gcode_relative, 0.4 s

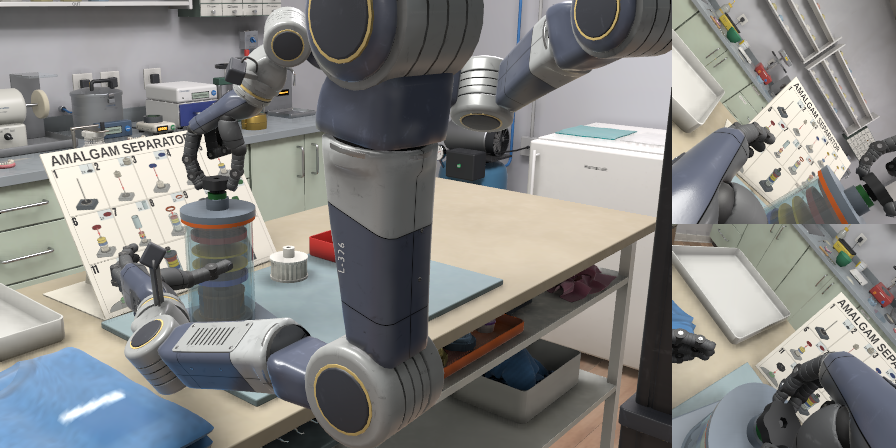R 605 -32 260, 0 -1 -100, 93 37 0, 35, tips 16 22 124, 24 72 125, 6 71 125, -10 40 60, -21 39 55. L 569 65 173, 34 -93 10, -94 -34 0, 96, tips 15 28 114, 21 -122 114, 4 -122 115, -13 -123 112, -28 -118 92. Base. Camera -280 663 515, 65 -70 -28, -73 -68 0

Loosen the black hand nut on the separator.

T1 G91 G1 X0.2 Y-0.3 Z0.2 A0.1 B0.1 C40.5 S19.9
T1 M100 (thumb) -1.2 0.9 -0.1
T1 M100 (ring) 0.0 0.5 -1.3
T1 M100 (little) -0.4 1.2 -2.3
